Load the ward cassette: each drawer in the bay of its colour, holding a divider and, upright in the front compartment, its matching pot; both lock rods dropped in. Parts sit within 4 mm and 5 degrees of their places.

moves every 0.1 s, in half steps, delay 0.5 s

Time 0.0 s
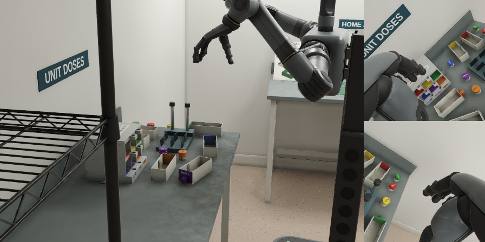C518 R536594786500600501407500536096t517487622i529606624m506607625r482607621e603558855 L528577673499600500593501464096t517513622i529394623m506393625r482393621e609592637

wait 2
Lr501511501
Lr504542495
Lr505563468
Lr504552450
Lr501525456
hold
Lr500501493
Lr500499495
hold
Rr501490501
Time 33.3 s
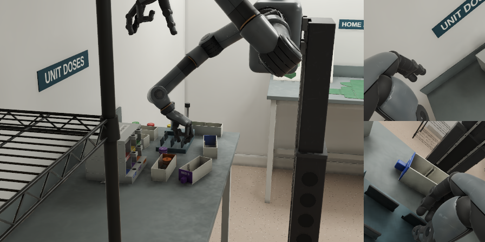C518 R500676733500600500598500480014t517532624i525563625m506562625r487540567e531582779 L479540591499600500598501480096t517513622i529394623m506393625r487460567e565555568

R500482500t500503499i500498499m500499499
R500468500500502500500t501507497i500496498m500497498r500500498
R497462499500510500500t501511495i500495497m500496496r500500497
R498462494499518498500m500495497
R496462487499526498500t501511497i499494498m500495498r500500497
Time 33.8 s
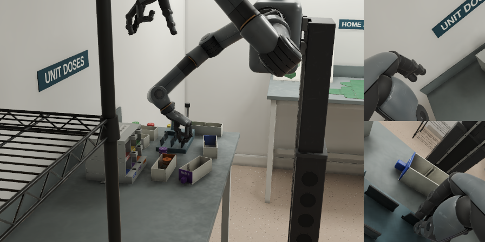C518 R500676733500600500598500480001t517538624i524555626m506555625r487540567e531582779 L479540591499600500598501480096t517513622i529394623m506393625r487460567e565555568

R494462477500532500500t501510497r500500497
R491466465498536501500
R490474457498538501500r500500497
R488482451500538500500
R486488450500538500500
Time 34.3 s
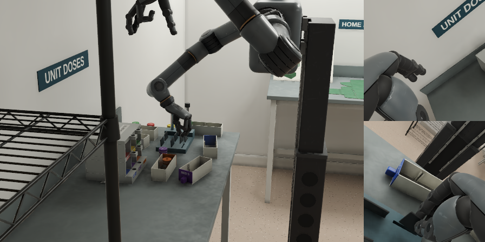C518 R500667732500600500596500471000t517539623i524554625m506554624r487540564e531579784 L479540591499600500598501480096t517513622i529394623m506393625r487460567e565555568

R485494448500538500500r500501498
R486498450498536501500
R486498450498536501500
R485498448498538501500r500501499
R487500447500538500500
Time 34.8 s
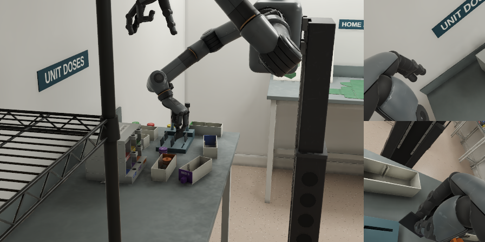C518 R497660721500600500580500441000t517539623i524554625m506554625r487540560e532578786 L479540591499600500598501480096t517513622i529394623m506393625r487460567e565555568

R488500449500538500500
R486500450499538503500r500501499
R486500450499538503500
R486498450498536501500
R485498448500536500500
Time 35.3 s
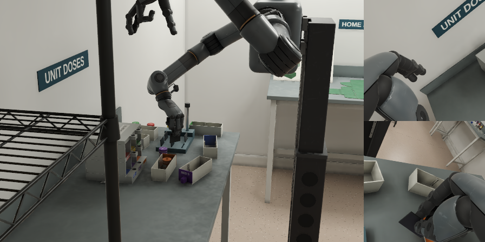C518 R493659708500600500555500417000t517539623i524554625m506554625r487542558e532581784 L479540591499600500598501480096t517513622i529394623m506393625r487460567e565555568

R485500448500538500500
R487500447499538503500
R488500449499536503500
R486500452500536500500
R488502458500532500500
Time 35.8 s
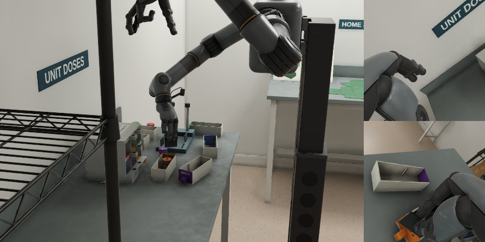C518 R489659694500600500523500403000t517539623i524554625m506554625r486543557e532583780 L479540591499600500598501480096t517513622i529394623m506393625r487460567e565555568

R490506463500528500500
R494514477500518500500
R499520490498510501500
R499516498
R501506502500502500500
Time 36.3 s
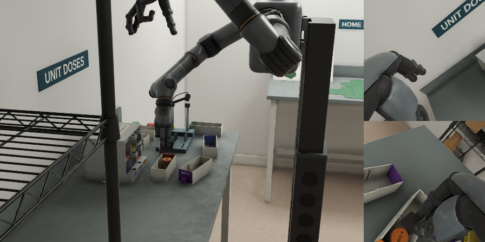C518 R485660680499600501489501401000t517539623i524554625m506554625r486543556e528582774 L479540591499600500598501480096t517513622i529394623m506393625r487460567e565555568

hold
hold
R500502500498498501500
R501504502496496501500
R501504502494496502500
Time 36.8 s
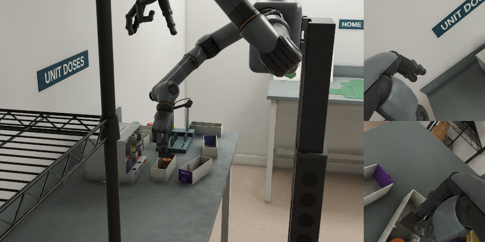C518 R484663676499600500477500403000t517539623i524554625m506554625r486543556e527582770 L479540591499600500598501480096t517513622i529394623m506393625r487460567e565555568

R501504502494496502500
R501508502
R501512502498498501500
R500516500
R500518500
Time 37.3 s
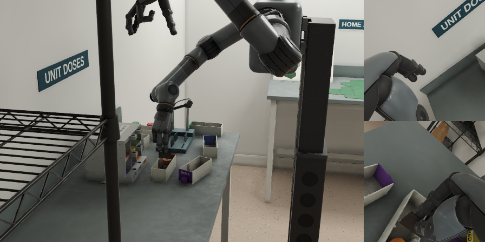C518 R484664676499600499479499402000t517539623i524554625m506554625r486543556e527583770 L479540591499600500598501480096t517513622i529394623m506393625r487460567e565555568

R500522500
R500528500
R502532499
R500530500
R501518502
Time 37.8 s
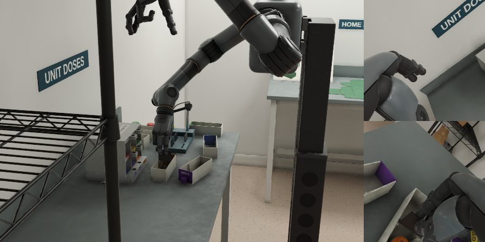C518 R484666676498600496481496402000t517539623i524554625m506554625r486543556e530587770 L479540591499600500598501480096t517513622i529394623m506393625r487460567e565555568

R500506500
hold
hold
R500498500t502507498i500495498m500496498
Rt501502499i500498499m500499499
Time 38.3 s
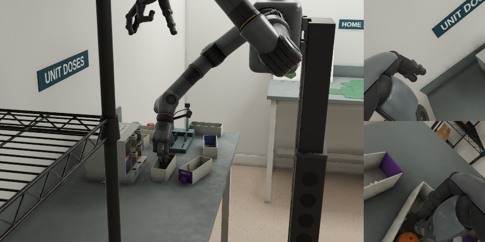C518 R484674676498600496481496402000t517539623i524554625m506554625r486543556e532591767 L479540591499600500598501480096t517513622i529394623m506393625r487460567e565555568

R500496500t500499500i500501500m500501500
Ri500502500m500502500
Rt500499500i500502500m500502500
R501496502t500498500i500502500m500503500
R501482502t500494500i501506500m500506500r500499502
R501470504500502500500t500489500i501511500m500510500r500499505
R503472522500506500500t500485500i501515500m500514500r500498506
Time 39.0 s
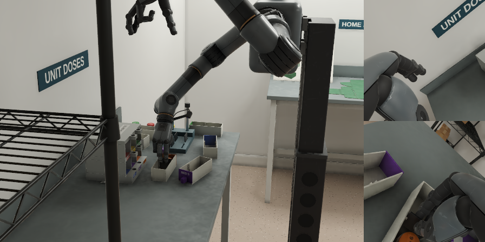C518 R484674676498600496481496402001t517538624i524555625m506555625r486543556e532591767 L479540591499600500598501480096t517513622i529394623m506393625r487460567e565555568

R505482547500512500500t500482500i502517500m500517500r500498506
R506492576500520500500t500487500m500513500r500499505
R505498593501524497500r500500504
R500500605501528497500
R488500607502528499500
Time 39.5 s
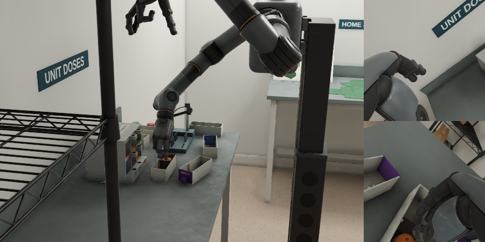C518 R484670677498600496480496402017t517530624i525564625m506564625r487542560e531589769 L479540591499600500598501480096t517513622i529394623m506393625r487460567e565555568

R468500603502528499500
R447500591501528497500
R422502572501530497500
R405502552504530499500
R395500532504530499500
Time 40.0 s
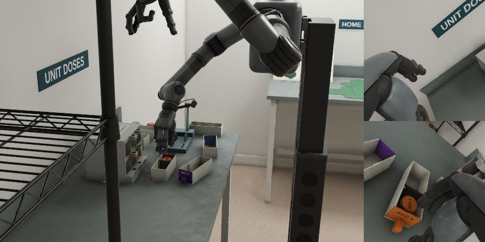C518 R484668699498600497460497409047t517515624i526579625m506579625r487540566e535582787 L479540591499600500598501480096t517513622i529394623m506393625r487460567e565555568

R395500519502528499500
R407506511502524499500
R422512506502520499500
R452522501501514502500
R477528499501508502500
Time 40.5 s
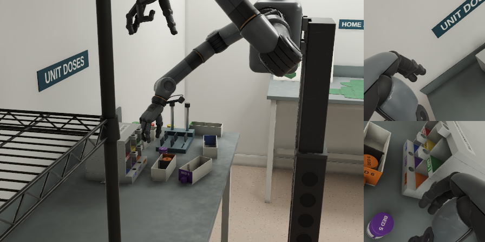C518 R466668720499600500436499423048t517514624i526579625m506579625r487540567e538580792 L479540591499600500598501480096t517513622i529394623m506393625r487460567e565555568

R494522500501504502500
hold
hold
hold
R500512500
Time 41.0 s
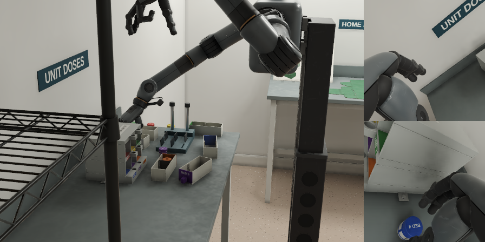C518 R446672722500600501423501436048t517514624i526579625m506579625r487540567e531583778 L479540591499600500598501480096t517513622i529394623m506393625r487460567e566555568

R498526501
R497532499
R497528499
R500516500
R502506499
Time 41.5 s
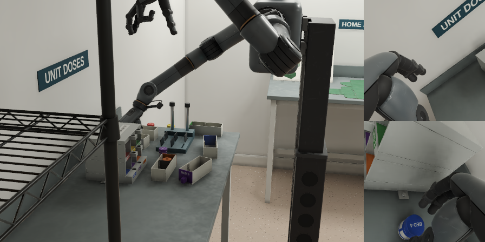C518 R446674722499600501423500437048t517514624i526579625m506579625r487540567e531585776 L479540591499600500598501480096t517513622i529394623m506393625r487460567e565555568

hold
hold
Rt500506500i499495500m500495500
hold
Ri499495500m500495500
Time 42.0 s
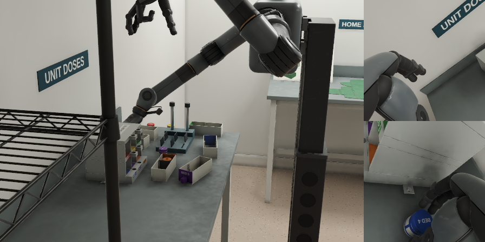C518 R445680722500600501423500437048t517514624i526579625m506579625r487540567e532589770 L479540591499600500598501480096t517513622i529394623m506393625r487460567e565555568

Rt500504500i499494500m500495500
Rt500504500i499494500m500495500
Rt500504500i499494500m500495500
Rt500499500i500499500m500495500
Rm500495500
Rt500501500i500497499m500499500
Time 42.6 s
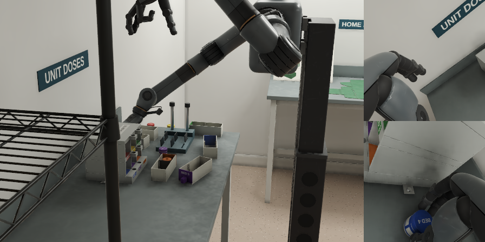C518 R445680722499600501423500437037t517520624i526573625m506574625r487540567e532589770 L479540591499600500598501480096t517513622i529394623m506393625r487460567e565555568

Rt501507499i500495499m500500499
Rt501511498i500494499m500499499r500500497
Rm500498499
R500494500500498500500m500497499r500500497
R500482500500496500500t501508499r500500497
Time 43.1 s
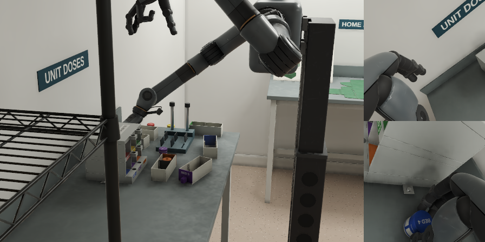C518 R445680722499600501423500437032t517520624i526569625m506567625r487540567e532589770 L479540591499600500598501480096t517513622i529394623m506393625r487460567e565555568

R501474502500490500500r500500497
R503474501500480500500
R504476501500472500500r500500497
R506474500500466500500t501509498
R511472501500462500500i500494498r500501497
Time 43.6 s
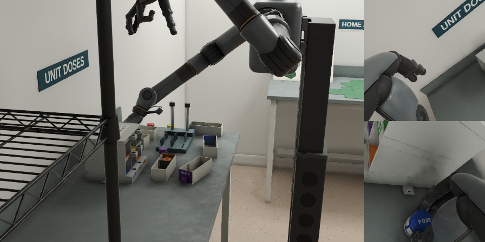C518 R445679722499600501423500436029t517522623i525569625m506568624r487540563e532589770 L479540591499600500598501480096t517513622i529394623m506393625r487460567e565555568

R513472502499462498500
R517474501499462498500
R521476501500462500500t501510498m500496499r500501499
R524478503500462500500
R525482505502462499500t501511498i499493499r500501499
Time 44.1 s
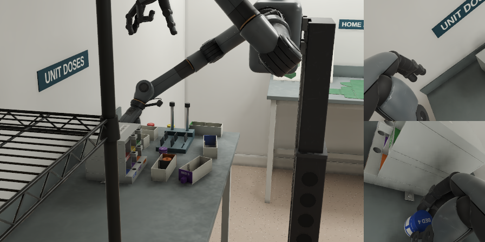C518 R446672722499600501440500420029t517522624i525568625m506568624r487541559e532588773 L479540591499600500598501480096t517513622i529394623m506393625r487460567e565555568

R527484504502462499500
R528486503500462500500
R530490503499462498500
R530492503499462498500
R530492503500462500500
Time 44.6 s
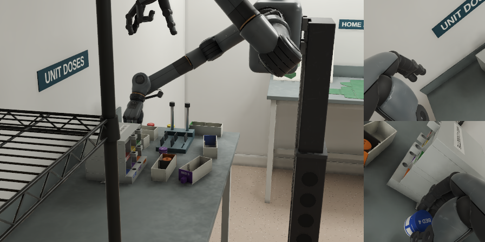C518 R452666723499600501472500404029t516522623i525568624m506567624r487542557e531586775 L479540591499600500598501480096t517513622i529394623m506393625r487460567e565555568

R531494505500462500500
R531496505502460499500
R531496505501460497500
R530496503499462498500
R532498502500462500500
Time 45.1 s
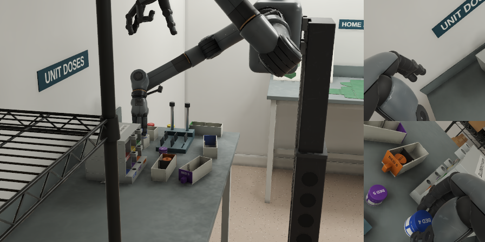C518 R459663723499600500507500400029t516522623i525568625m506567624r486543556e530584775 L479540591499600500598501480096t517513622i529394623m506393625r487460567e565555568

R533500504500462500500
R531500505502462499500
R531500505502462499500
R530500503500462500500
R533500504499462498500
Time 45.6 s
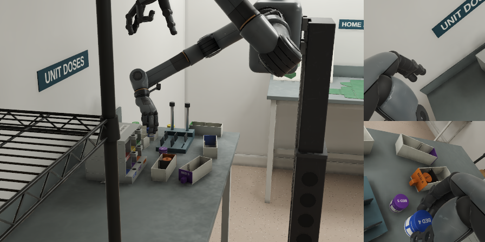C518 R468661724499600500543500410029t516522623i525568625m506567624r486543556e528582774 L479540591499600500598501480096t517513622i529394623m506393625r487460567e565555568

R533498504499462498500
R531498505500462500500
R531500505502462499500
R531500505502462499500
R533500504500462500500
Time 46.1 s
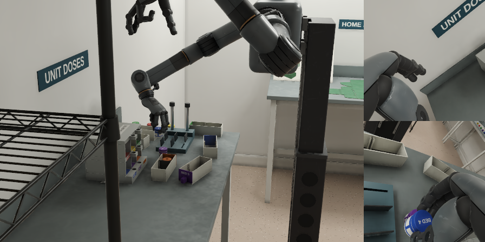C518 R476662726499600500572501430029t516522623i525568625m506567624r486543556e527581774 L479540591499600500598501480096t517513622i529394623m506393625r487460567e565555568

R531500505500462500500
R531500505502462499500
R530500503502462499500
R533500504499462498500
R533500504499462498500
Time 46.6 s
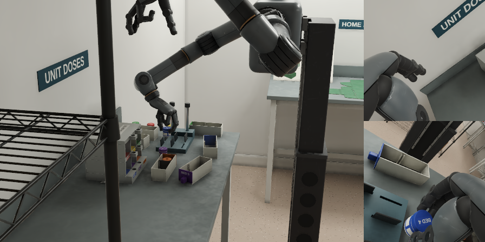C518 R485661727499600500592501460029t516522623i525568625m506567624r486543556e526579775 L479540591499600500598501480096t517513622i529394623m506393625r487460567e565555568

R531498505500462500500
R531498505500462500500
R531500505500462500500
R531500505502462499500
R530500503502462499500
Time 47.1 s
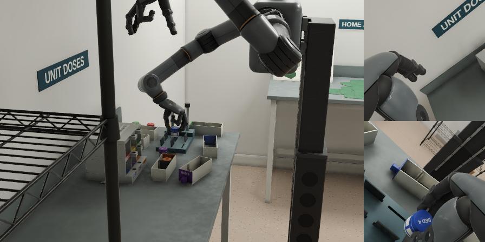C518 R493661728500600499600500495029t516522623i525568625m506567624r486543556e526577776 L479540591499600500598501480096t517513622i529394623m506393625r487460567e565555568

R530500503500462500500
R531500505500462500500
R533500504500462500500
R531500505500462500500
R531500505500462500500t503511498
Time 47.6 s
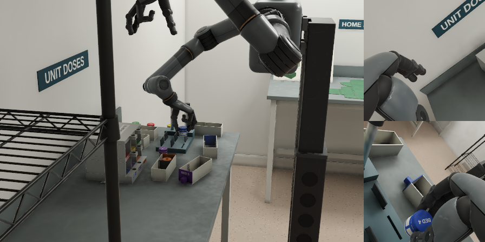C518 R501661729499600500595501530029t516522623i525568625m506567624r486543556e525575778 L479540591499600500598501480096t517513622i529394623m506393625r487460567e565555568

R531500505502462499500
R531500505502462499500
R530498503499462498500
R531498505499462498500
R531500505500462500500
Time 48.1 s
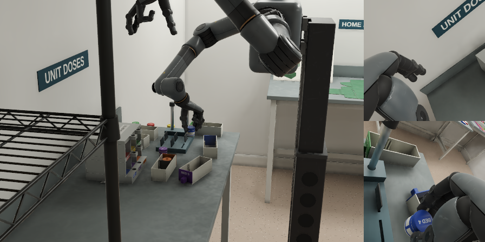C518 R510661730499600499579501562029t516522623i525568625m506567624r486543556e524572779 L479540591499600500598501480096t517513622i529394623m506393625r487460567e565555568

R531500505502462499500
R531500505502462499500t500511498
R530500503500462500500
R530502503500462500500e497496497
R530502503500464500500
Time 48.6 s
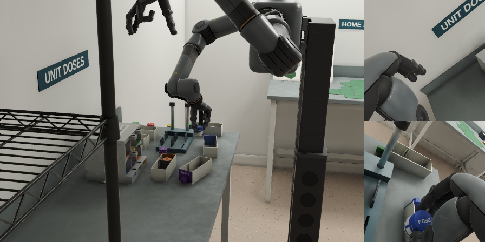C518 R518661731500600499552501585029t518522623i525568625m506567624r486543556e523569779 L479540591499600500598501480096t517513622i529394623m506393625r487460567e565555568

R527504504500470500500
R518510503500478500500
R507518502500486500500
R503516501
R500508500500498500500
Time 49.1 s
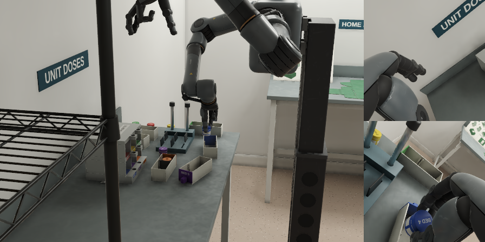C518 R526662732500600500519500598029t516522623i525568625m506567624r486543556e522566778 L479540591499600500598501480096t517513622i529394623m506393625r487460567e565555568

hold
hold
hold
R501510502
R501522502502502499500
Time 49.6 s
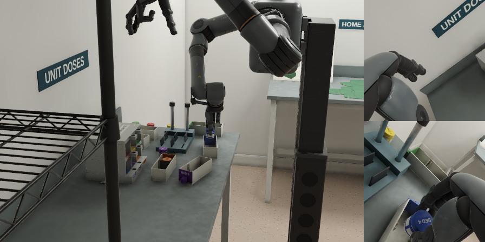C518 R529665733501600499504501600029t516522623i525568625m506567624r486543556e521567776 L479540591499600500598501480096t517513622i529394623m506393625r487460567e565555568

R501530502
R501534502
R500536500
R500536500
R500532500
R502526499
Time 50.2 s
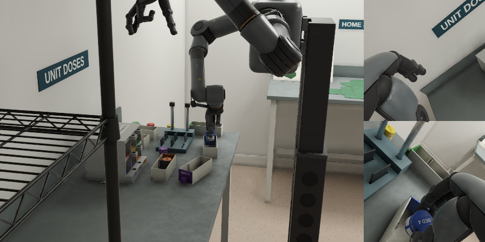C518 R529668733501600500504500600029t516522623i525568625m506567624r486543556e521569775 L479540591499600500598501480096t517513622i529394623m506393625r487460567e565555568

R500516500
hold
hold
hold
Rt501506499i500496499m500498499
